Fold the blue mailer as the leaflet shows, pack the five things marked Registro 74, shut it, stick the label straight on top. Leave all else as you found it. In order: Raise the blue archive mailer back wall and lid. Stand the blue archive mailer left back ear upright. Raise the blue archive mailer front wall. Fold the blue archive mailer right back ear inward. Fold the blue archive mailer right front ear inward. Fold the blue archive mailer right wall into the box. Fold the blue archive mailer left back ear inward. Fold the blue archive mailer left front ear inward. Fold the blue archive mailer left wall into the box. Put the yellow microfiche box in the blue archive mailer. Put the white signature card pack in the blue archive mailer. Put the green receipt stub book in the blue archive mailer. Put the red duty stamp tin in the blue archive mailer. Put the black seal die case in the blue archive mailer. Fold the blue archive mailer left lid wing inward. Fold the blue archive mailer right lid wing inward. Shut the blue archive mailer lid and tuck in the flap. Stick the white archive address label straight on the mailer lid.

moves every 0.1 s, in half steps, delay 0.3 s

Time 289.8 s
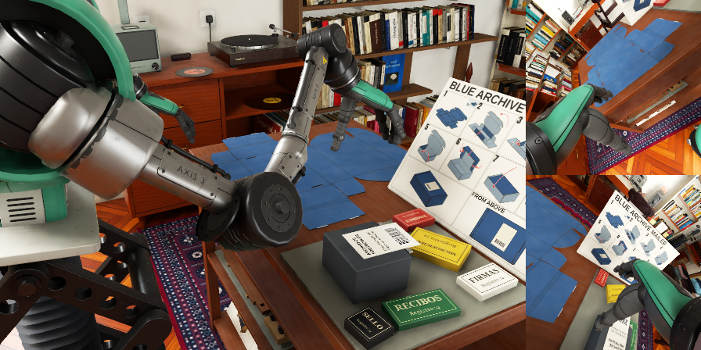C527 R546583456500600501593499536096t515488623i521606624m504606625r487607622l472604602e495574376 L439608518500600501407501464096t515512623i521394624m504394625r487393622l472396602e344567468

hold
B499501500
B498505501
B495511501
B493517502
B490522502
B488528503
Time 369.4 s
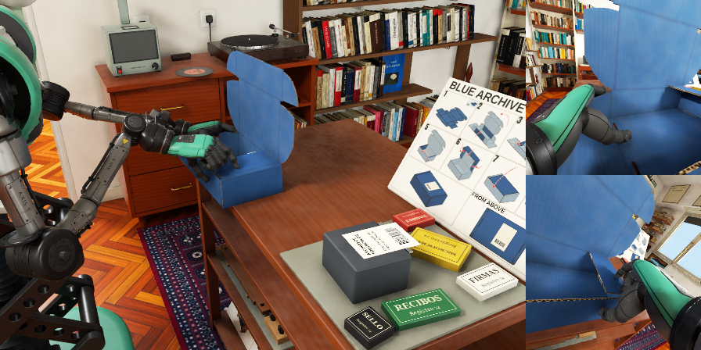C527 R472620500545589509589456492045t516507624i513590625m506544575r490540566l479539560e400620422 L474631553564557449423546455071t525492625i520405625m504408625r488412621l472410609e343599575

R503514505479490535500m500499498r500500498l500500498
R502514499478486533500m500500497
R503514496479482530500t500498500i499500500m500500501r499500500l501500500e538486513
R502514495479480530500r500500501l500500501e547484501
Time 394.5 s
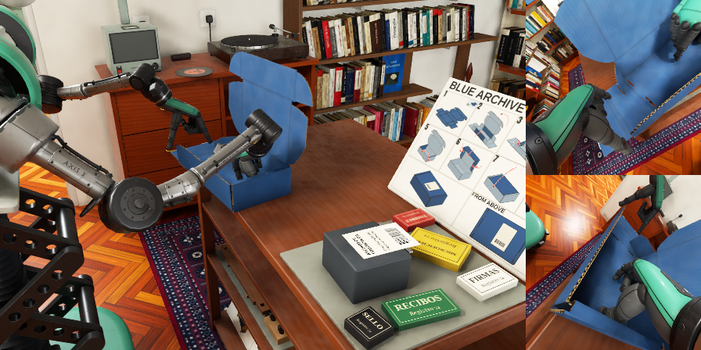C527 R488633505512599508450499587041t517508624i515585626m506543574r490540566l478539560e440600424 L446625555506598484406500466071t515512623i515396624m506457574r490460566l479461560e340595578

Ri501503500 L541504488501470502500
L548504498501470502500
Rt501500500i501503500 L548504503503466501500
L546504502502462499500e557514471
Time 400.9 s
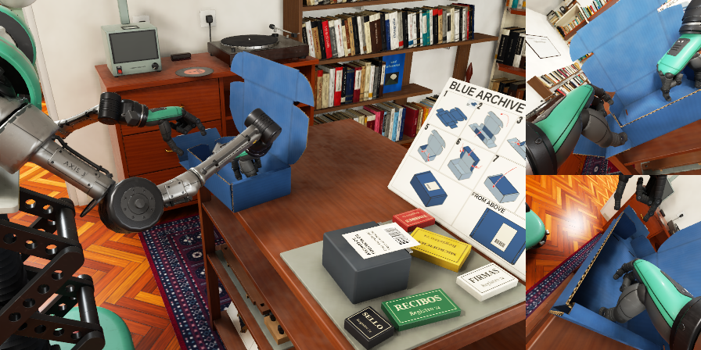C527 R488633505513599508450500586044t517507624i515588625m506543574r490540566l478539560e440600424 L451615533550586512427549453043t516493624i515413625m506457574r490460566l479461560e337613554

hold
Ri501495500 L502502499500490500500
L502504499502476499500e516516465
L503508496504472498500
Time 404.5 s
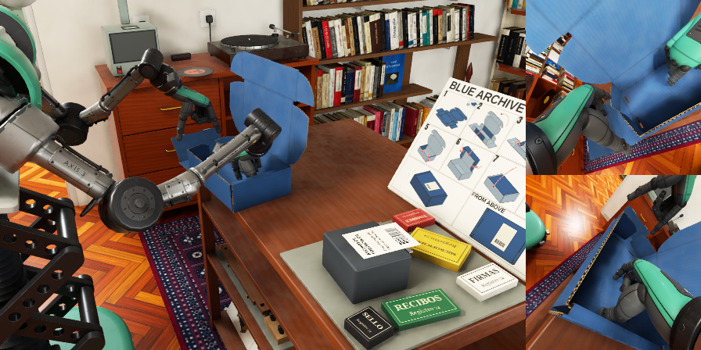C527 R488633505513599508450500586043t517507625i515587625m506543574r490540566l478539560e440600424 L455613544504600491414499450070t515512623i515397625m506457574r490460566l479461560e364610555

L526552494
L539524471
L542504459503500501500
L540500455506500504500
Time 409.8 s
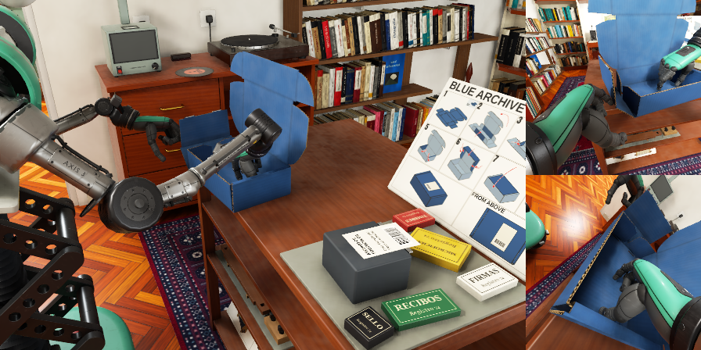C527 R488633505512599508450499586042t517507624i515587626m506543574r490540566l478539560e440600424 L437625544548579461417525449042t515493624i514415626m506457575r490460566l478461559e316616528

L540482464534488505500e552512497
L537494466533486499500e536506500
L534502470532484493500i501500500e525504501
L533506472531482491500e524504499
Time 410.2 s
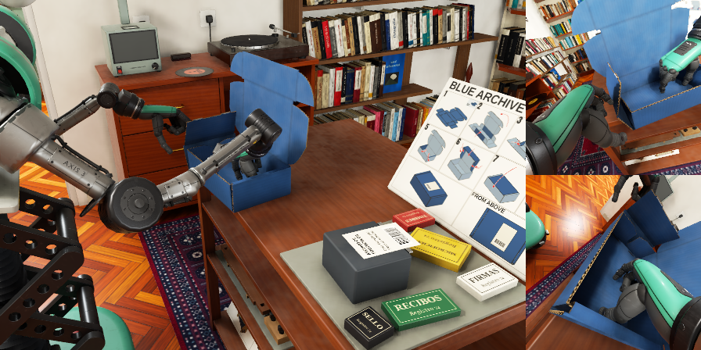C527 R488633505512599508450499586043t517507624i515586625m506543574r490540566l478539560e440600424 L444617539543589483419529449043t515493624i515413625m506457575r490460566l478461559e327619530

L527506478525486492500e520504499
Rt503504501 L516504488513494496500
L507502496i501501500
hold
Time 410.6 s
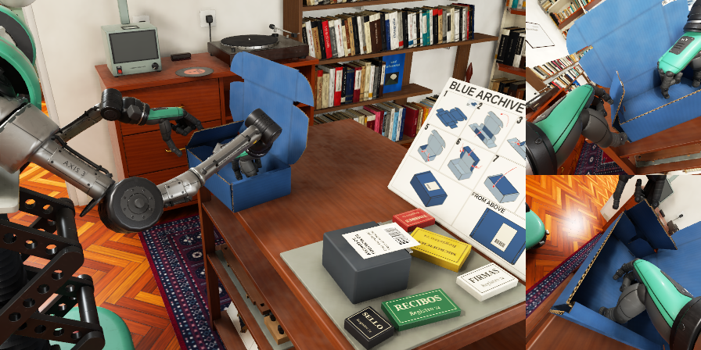C527 R488633505513599508450499586043t517507624i515587625m506543574r490540566l478539560e440600424 L451616533547588511428545448043t515493624i515412625m506457575r490460566l478461559e334620530

Li501501501
L504502500501502502500
L508506498501512506500i500502501
L511508495502524513500
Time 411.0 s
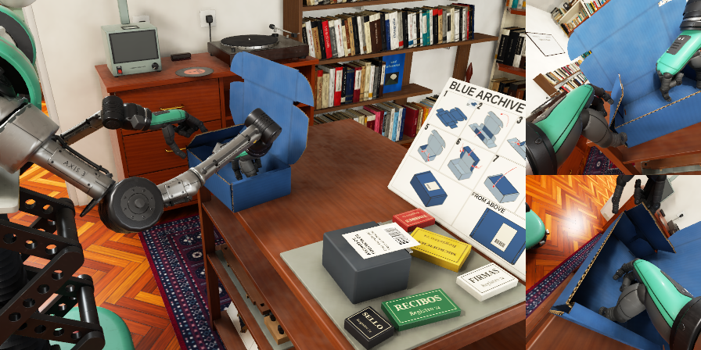C527 R488633505513599508450500586043t517507624i515586625m506543574r490540566l478539560e440600424 L452616532548586515429548448043t515493624i516412625m506457575r490460566l478461559e335620530

L513512496504530518500
Ri502496501 L515512495504530522500i500501500
L514516493504526527500
L514518493505522529500
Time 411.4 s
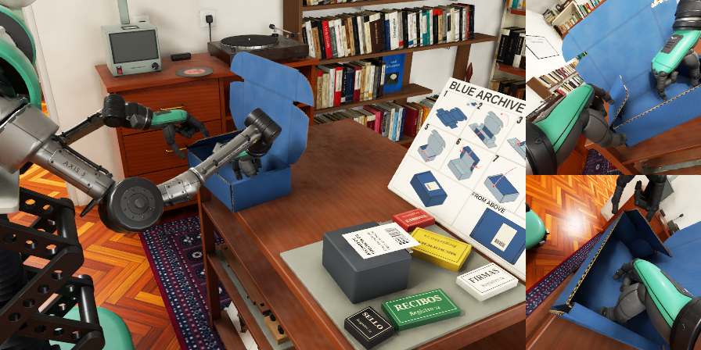C527 R488633505513599508450500587042t517507624i515587625m506543574r490540566l478539560e440600424 L453617532546588512424546455043t515493624i515413626m506457575r490460566l478461559e336620533

Ri501497501 L514516493503514532500
L514514493503508537500
Rt502503500i501497500 L515512490503502537500i500501499e576490500
L515514490503496537500i500502499e578484508
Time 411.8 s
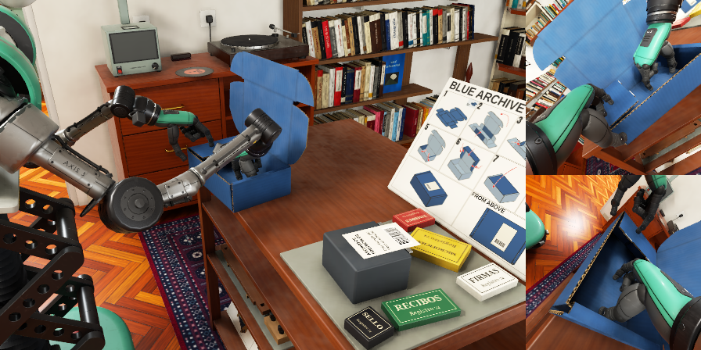C527 R488633505513599508450499587042t517508625i515586626m506543574r490540566l478539560e440600424 L455620530532594508410533471043t515493624i515413626m506457575r490460566l478461559e343619540

L512516492506490535500e576478514
L509518491510486533500e573476513
L509518491513482531500i501503501e569474508
L508516489513480527500i501504501e560478495
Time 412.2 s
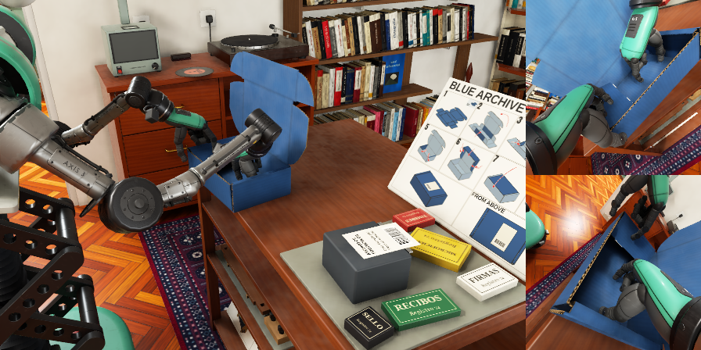C527 R488633505513599508450499587042t517508624i515587626m506543574r490540566l478539560e440600424 L456622528509599510404512474044t515493624i515412625m506457575r490460566l478461559e357617541

L506510495509486518500
Rt502502500 L504506498
hold
Li499503500
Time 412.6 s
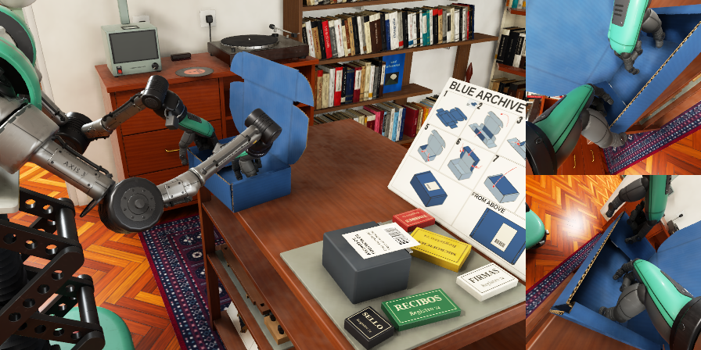C527 R488633505513599508450500587042t517508624i515587625m506543574r490540566l478539560e440600424 L457624526487598517407495463043t515493624i515413625m506457575r490460566l478461559e371612543

L503504501500500500500
hold
hold
L502512499511494508500
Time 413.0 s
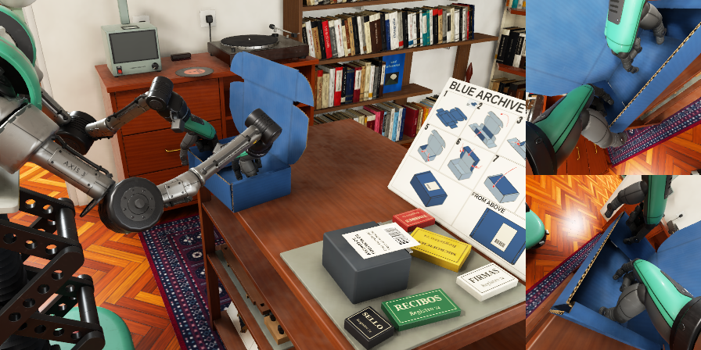C527 R488633505513599508450499587043t517507624i515587625m506543574r490540566l478539560e440600424 L457625526484597519408492461043t515493624i516413625m506457575r490460566l478461559e373611542

R500522496 L502520495521488516500
L503522492528486520500
R500520496t502502501 L503522492529486519500
L501524493529490519500
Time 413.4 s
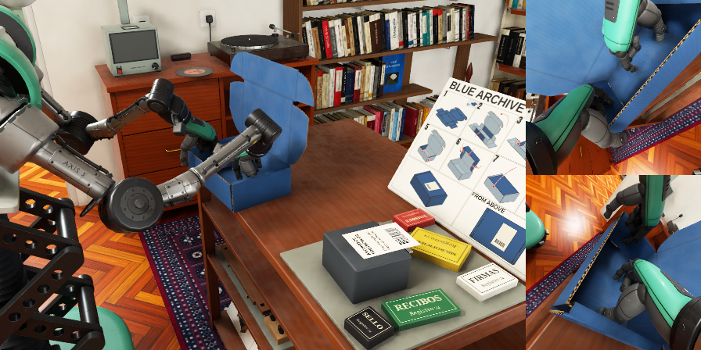C527 R488633505513599508450499587043t517507624i515587625m506543574r490540566l478539560e440600424 L456626525481595523409492459043t515493624i515414625m506457575r490460566l478461559e374611541

L500526496529494519500e525490470
Ri501497500 L501528497531498518500i500500501e513498460
L499528498529502519500e506502459
L493520508523502515500e497508472
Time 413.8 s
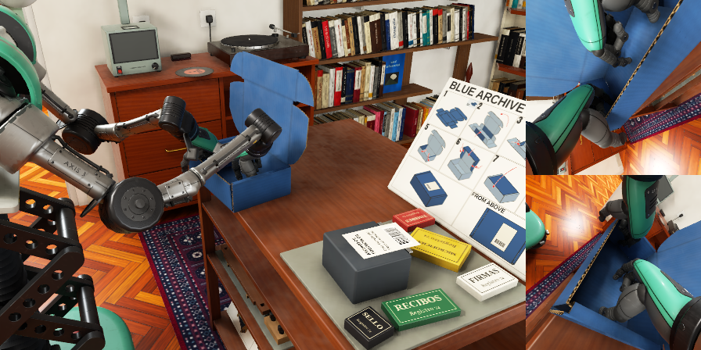C527 R488633505513599508450500587042t517508624i515587625m506543574r490540566l478539560e440600424 L456630524466586539414490449042t515493624i515415625m506457575r490460566l478461559e381608537

Rt502501500 L487508520514500511500i500499500e487512487
L485502528e480514496
L487496527504500504500t500499500i499498499e482510500
Rt502499500 L486494529t500497500i498501499m500500498r500500498l501500499e483508506
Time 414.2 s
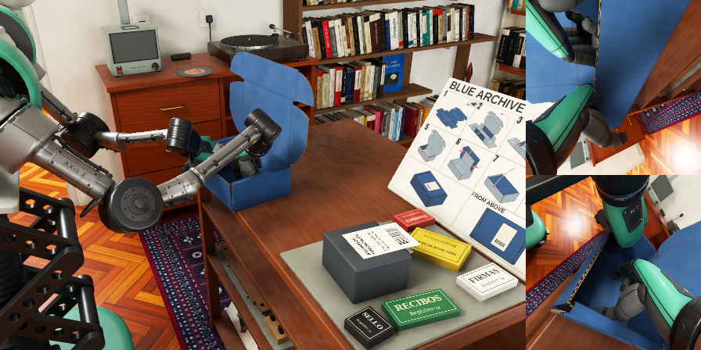C527 R488633505513599507450500587042t517508625i515587625m506543574r490540566l478539560e440600424 L455633525458573555415490448042t515493624i515414626m506457575r490460566l478461559e383608529

Rt502498500 L487492527t500501500i498500499m500500499r500500499l501500500e486508507
Rt501497500i500496501 L492498520t500501500i498501500
L497508513m500500501r500500501l500500501
Rt501497500 Li497501500
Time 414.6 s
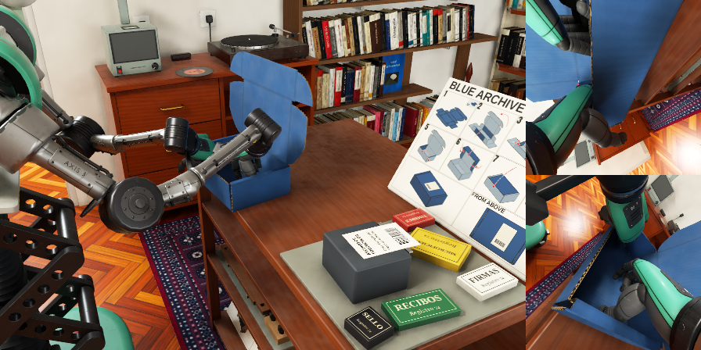C527 R488633505513599507450500587040t517510624i515587625m506543574r490540566l478539560e440600424 L452632529457570557415490449042t515491624i517412625m506456574r490460566l479461559e380610529

Rt502496500
hold
Li498501500
hold
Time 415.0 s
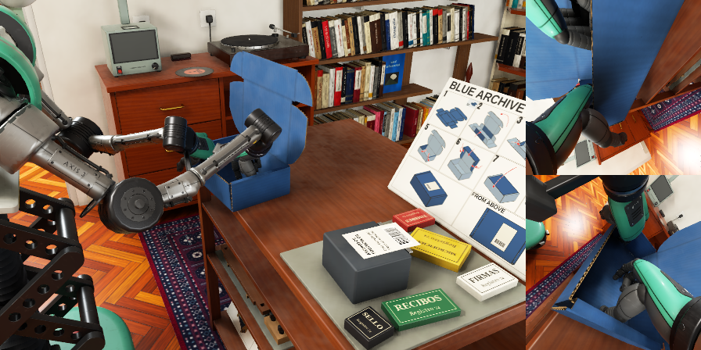C527 R488633505512599508450499586040t517510624i515587626m506543574r490540566l478539560e440600424 L452632530458570557415490449043t515493624i516413625m506456574r490460566l479461559e379611529

Rt502495501 L498500505
Ri501498500 L499494507
R504522494 L497492508
Rt501494500 L498492510
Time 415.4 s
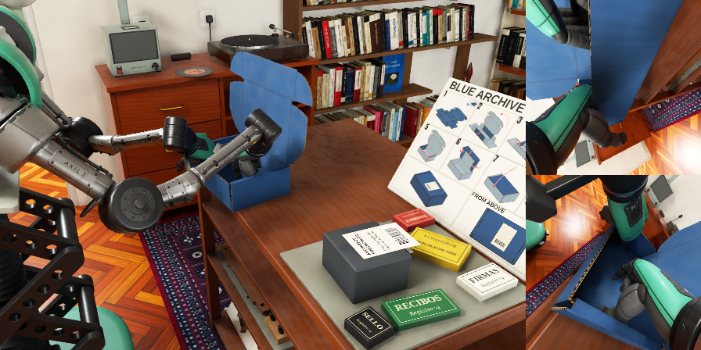C527 R488633505512599508450499586040t517509624i515586626m506543574r490540566l478539560e440600424 L452632530457570557415490449043t515493624i515413625m506456574r490460566l479461560e379611529

L496494511
R504524491i500498500 L495494512i496502500e493504499
Rt500492500 L495498512
L496504511
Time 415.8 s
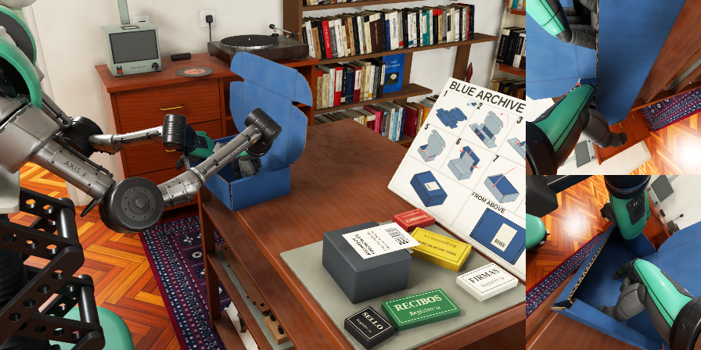C527 R488633505513599508450500586040t517510625i515587626m506543574r490540566l478539560e440600424 L451631530457570557415489449043t515493624i517412625m506456574r490460566l479461560e379611530

Rt500491500 L496508511i495503500m500501500
Rt500490499
L496506511i495503500
Rt501489499 Li495503500m500502500
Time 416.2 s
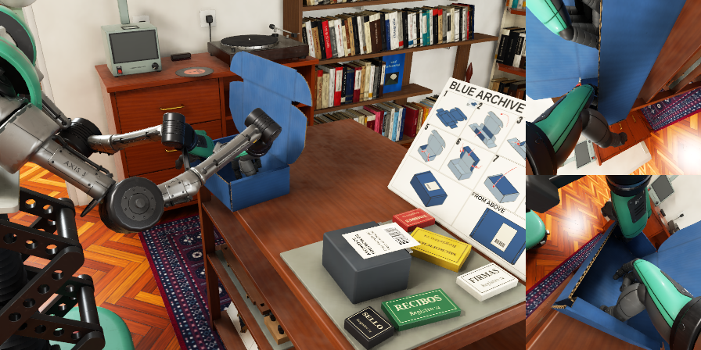C527 R488633505513599507450500586040t517510624i515587625m506543574r490540566l478539560e440600424 L451630531458571557414489450044t515493624i517412626m506456574r490460566l479461560e378612529

Ri501497500 Li494503500
Rt502489500
hold
Ri501497500 L496504509500496500500i495503499
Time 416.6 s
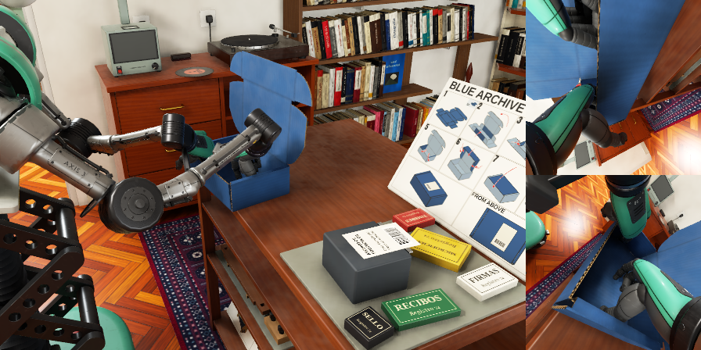C527 R488633505513599508450500586041t517509624i515587625m506543574r490540566l478539560e440600424 L451631531458571557414490450043t515493624i516413626m506456574r490460566l479461560e378612529

Rt501489499 L498502505
L500502504500498500500i495503499
L503500501499498498500e504496509
Rt501490499 L508492494490496489500e503498505
L512482487480492478500e499500507
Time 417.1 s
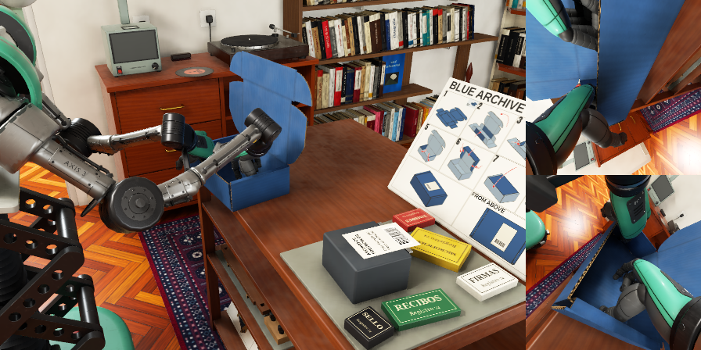C527 R488633505513599508450500586041t517509624i515587625m506543574r490540566l478539560e440600424 L451631530458571557414489450043t515493624i514413625m506457574r490460566l479461560e378612529

Rt502492500 L510476488474494470500e487506509
Rt501491500i500498501 L507472496475496468500i501498500
Rt501491499 L503472501477498467500i502498500m500499500
Rt502492499i500498501 L501472502479498466500
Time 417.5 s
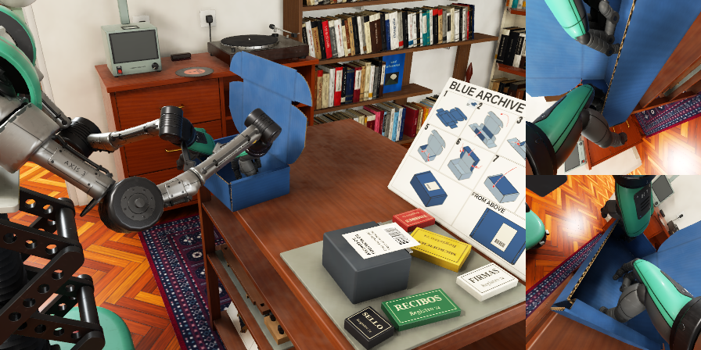C527 R488633505512599508450499586042t517508624i515586625m506543574r490540566l478539560e440600424 L453629529464580549414492449041t515493624i512416625m506457574r490460566l479461560e378612530

L498474505480498465500i502499500
Rt501493499 L496474506482498464500
Ri501500500 L495472507484496463500
Ri501501500 L495470507485494465500
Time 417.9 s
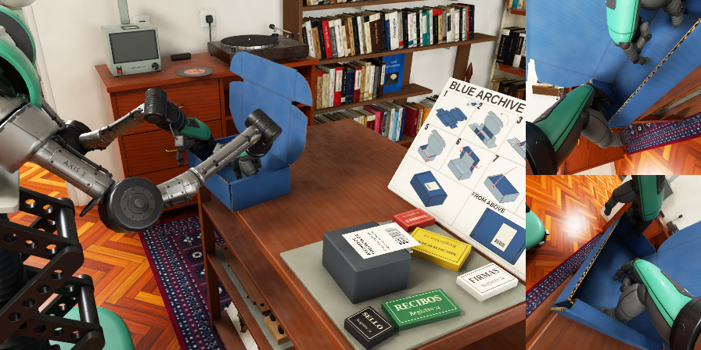C527 R488633505512599509450499586042t517507624i515585625m506543574r490540566l478539560e440600424 L453623528484593534415505448042t515493624i514414625m506457574r490460566l479461560e372614532

L497470513481494467500e460510513
L500472518479498472500e470502529
Rt501495499i501502500 L509478527477504494500e502488548
Ri501502501 L519484533477508516500e537474556
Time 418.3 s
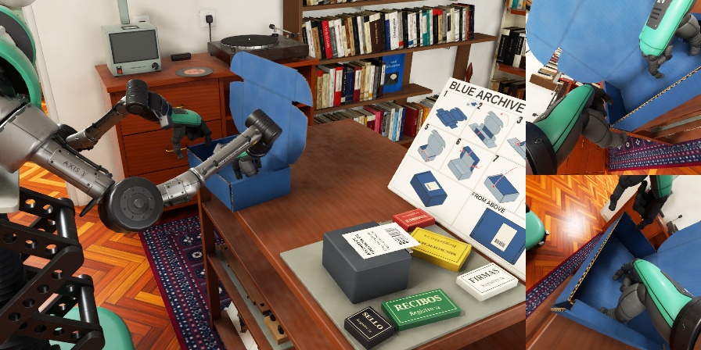C527 R488633505512599509450499586042t517507623i515585625m506543574r490540566l478539560e440600424 L453617529508597523419520444043t515493624i515413625m506457574r490460566l479461560e362617534

Ri501503501 L529490539477512529500e558466549
L533494539479512530500e559464547
L545500540484510521500e553468534
Ri501504500 L555504539492504511500
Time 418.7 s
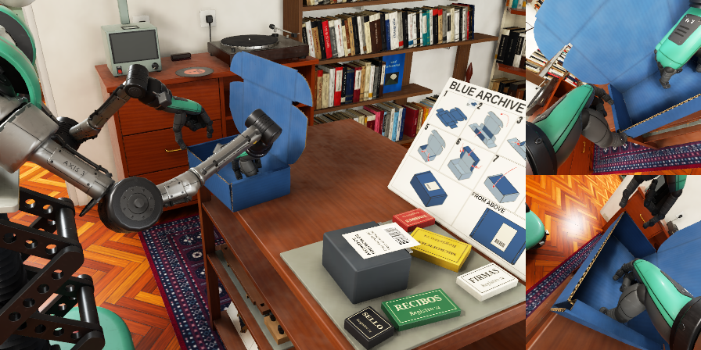C527 R488633505512599509450499586042t517507623i515585625m506543574r490540566l478539560e440600424 L455613534510599507418512444043t515493624i515413625m506457574r490460566l479461560e362615542

L555508533
Rt501493499i501505500 L543508523500500500500e521482514
Rt503492499 L525512514e505488515
Rt501492499i501505500 L512518505
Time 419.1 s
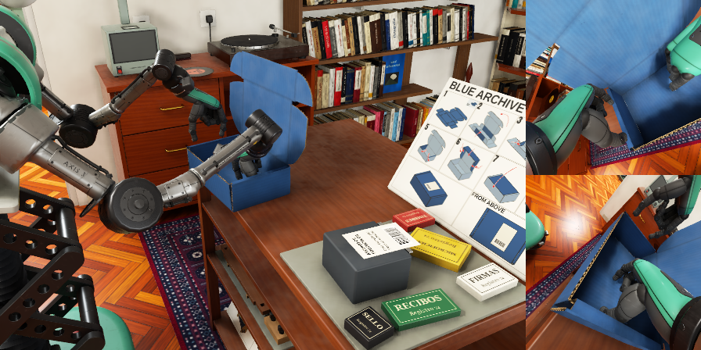C527 R488633505512599509450498586041t517508623i515585626m506543574r490540566l478539560e440600424 L463613542497600498415496448043t515493624i515413625m506457574r490460566l479461560e373609549

Rt501491499 L504522500
Rt502492499i501506500 L502526499
Rt503491499 L500532500
Rt502490499 L500538500i500498500
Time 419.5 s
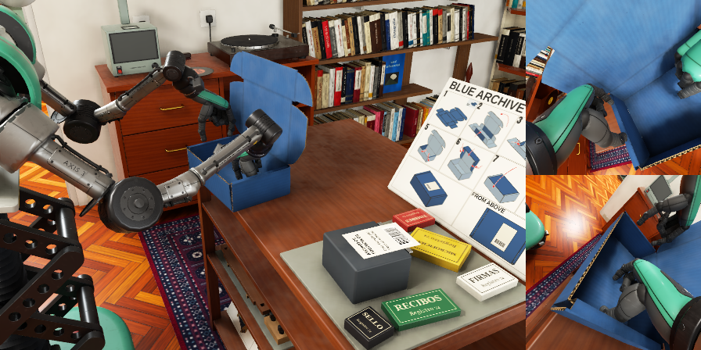C527 R488633505512599509450498586040t517509623i515585626m506543574r490540566l478539560e440600424 L467615544497600498415497448042t515493624i515414625m506457574r490460566l479461560e375606551

Rt503490499i502507499 L500536500
Rt502489499 Li500498501
Rt503489499
Rt502488499i502507500 Li501498501
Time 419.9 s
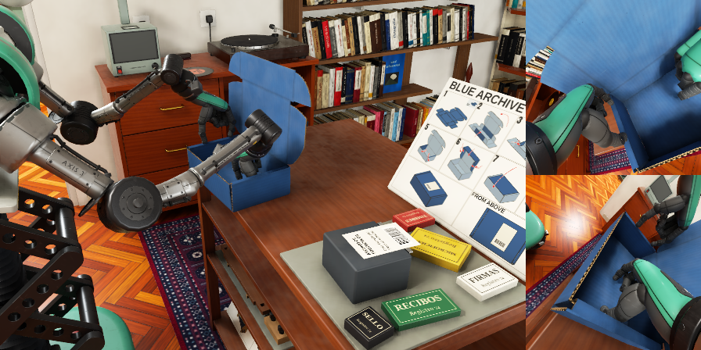C527 R488633505512599509450499586039t516510623i515585626m506543574r490540566l478539560e440599424 L467616544501600499414500448042t515493624i515415625m506457574r490460566l479461560e374607551

Li501497501
R504518494t502487498 Li501496501
R504512496498500501500t502485498 Lt501501501
R504506498t501485498 Li501495501
R504500500t501487498
R505470502500500500500t501487498
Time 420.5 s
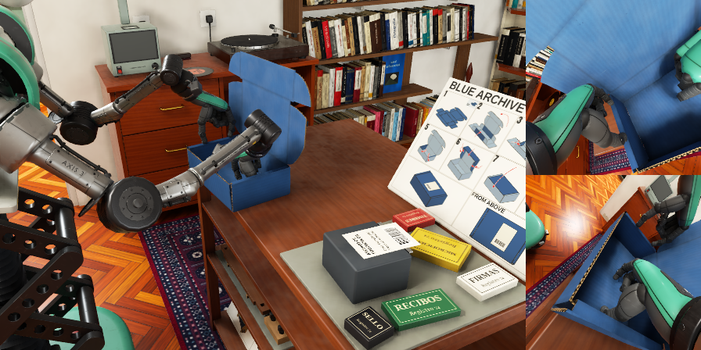C527 R488633505512599509450499586041t516509623i515587625m506543574r490540566l478539560e440600424 L467616544501600499414501448042t515493624i514415625m506457574r490460566l479461560e373608551

R506426504t501486498i500500501 Li502493500
R505394502499504498500t501490499i499496501
R503390501497510499500i498494501 Lt500500499i502492500
R499414498498518501500t500498500i499495500 Lt499501499
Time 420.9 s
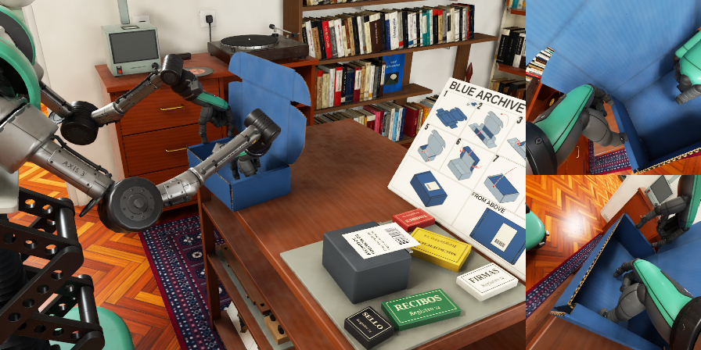C527 R487632506512599509449498586049t516504622i517593625m506543574r490540566l478539560e440600425 L468616544501600499415501448042t515493625i515416626m506457574r490460566l479461560e374608551

R496454496498530501500t498507502 Li502492500
R494486492498538501500t498510503
R495498489497542499500t498509502 Lt499501500i502492500
R495502489499542498500t500508501 Li502491500
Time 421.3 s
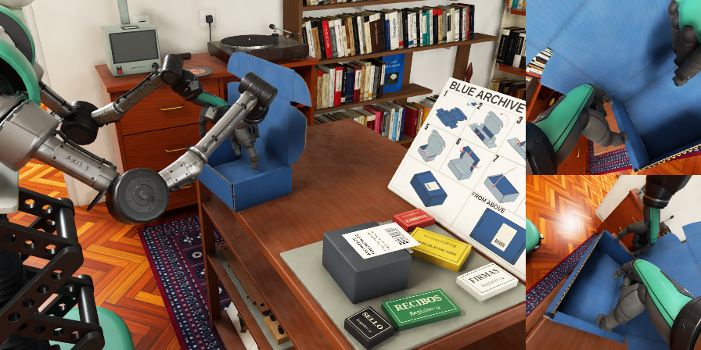C527 R487611505514599508455499589055t517495621i515588626m506543574r490540566l478539560e444595424 L468616544501600499415500448042t516493624i515415626m506457574r490460566l479461560e373607551

R496504491499542498500t500503501e476524483 Lt498501500
R495506489497540499500e476524487
R496506491497540499500
R496506488497540499500 Li502490500
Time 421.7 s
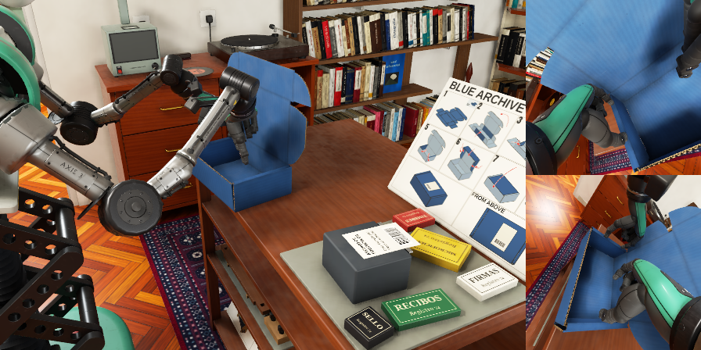C527 R485609503516599503481500598044t515506624i515587626m506543574r490540566l478539560e440599420 L467616544501600499415501448042t516493624i515415626m506457574r490460566l479461560e373608551

R496504491499542498500
R495504489497542499500
R496504491497540499500 Lt499501500
R496506491497540499500 Li501490499
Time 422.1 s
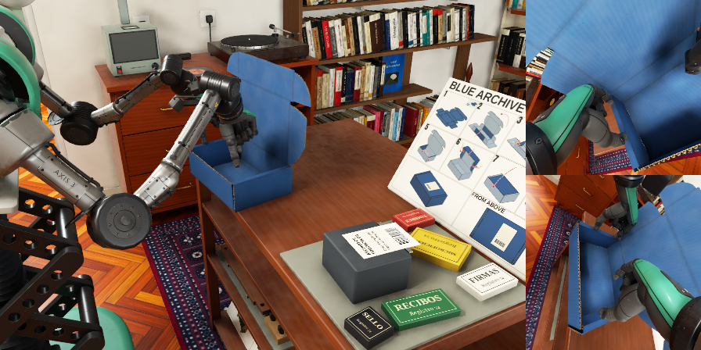C527 R483609500517599498510501599044t515506625i515587626m506543574r490540566l478539560e436603417 L467616544501600499415501448042t515493624i515415626m506457574r490460566l479461560e373608551

R496506491497540499500
R495506489497542499500 Li501489499
R495506489497542499500
R496506491497542499500 L501528502
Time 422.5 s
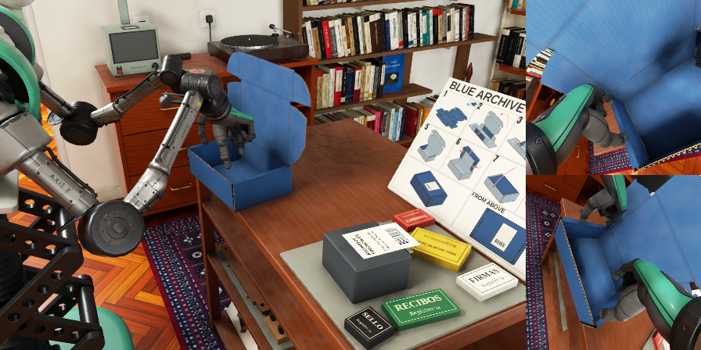C527 R481609497516598492538501592044t515507625i515587626m506543574r490540566l478539560e433606416 L467616544502600499415501448043t515493624i515414626m506457574r490460566l479461560e373608551

R497504490499540498500 L502518504t500501500
R497506490497540499500 L504506503
R496510488497540499500 L505494502
R495522489497538499500 L496488488502500508500t500499500i501493499
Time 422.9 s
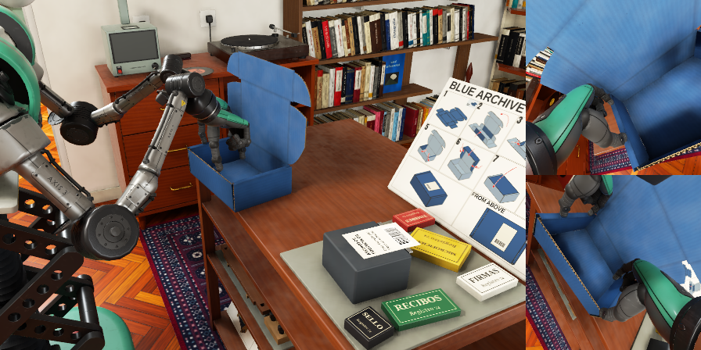C527 R479610494514598487564501577044t515507625i515587626m506543574r490540566l478539560e430608417 L467616544501600499415500448043t515493624i515414625m506457574r490460566l479461560e373608551

R495542489497530499500 L477486462509498509500i500502500
R498552492497520499500 L461488444515498508500i499508500e507496496
R505550493 L457492436518498509500i499509501e510490506
R515540495 L457498441519498511500e513490503
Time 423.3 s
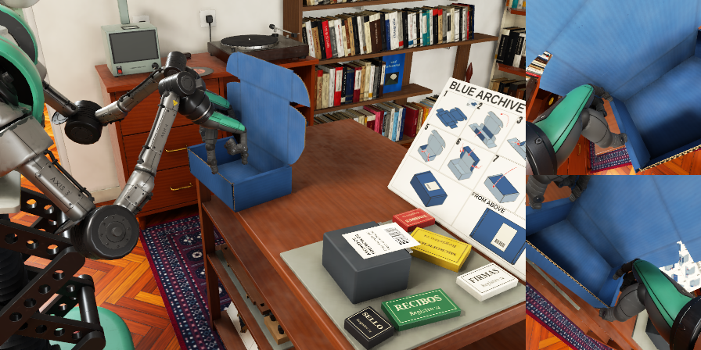C527 R479612492510598483583501556044t515507625i515587626m506543574r490540566l478539560e427610419 L468615544497600499415497448048t515494624i516404625m506457574r490460566l479461560e376607551

R526530494 L460506442517496512500e512498487
R524516495 L467518456513498507500
R513506496 L484536481506498504500
L496546504
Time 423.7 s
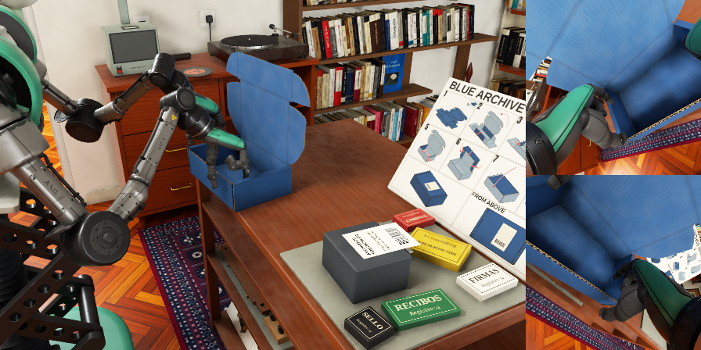C527 R480622490509598481587502549044t515507625i515587626m506543574r490540566l478539560e424612417 L458613531490599512416498446043t515493624i515412625m506457574r490460566l479461560e378606550

L503542514501500502500
L505532520e482510500
L506522526
L505514524
